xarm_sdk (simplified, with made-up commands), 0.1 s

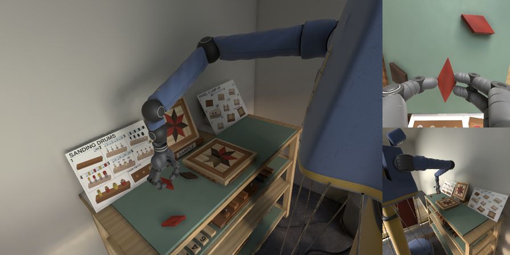R 693 159 92, 1 1 -100, 30 95 1, 32, tips 0 -29 159, 15 25 160, -15 25 161. Camera 133 752 773, 49 -74 -46, -86 -51 -10
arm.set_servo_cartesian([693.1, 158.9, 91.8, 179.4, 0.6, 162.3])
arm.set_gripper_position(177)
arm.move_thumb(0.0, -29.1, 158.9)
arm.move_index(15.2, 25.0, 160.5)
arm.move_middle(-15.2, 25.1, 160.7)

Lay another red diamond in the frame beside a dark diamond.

arm.set_servo_cartesian([682.2, 91.2, 91.7, 179.7, 0.2, 167.3])
arm.set_gripper_position(95)
arm.move_thumb(0.0, -22.3, 156.5)
arm.move_index(15.2, 20.0, 158.1)
arm.move_middle(-15.2, 19.2, 158.4)
